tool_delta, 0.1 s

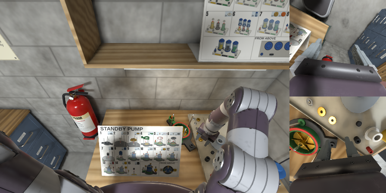R 340 713 365, 0 100 2, 73 2 -69, 44. L -384 589 118, 1 100 0, -96 1 -28, 94. Base. Camera 805, 0 69 72, 100 0 0

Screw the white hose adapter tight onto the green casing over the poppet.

R492549497499500519500 L500500500 B500500500
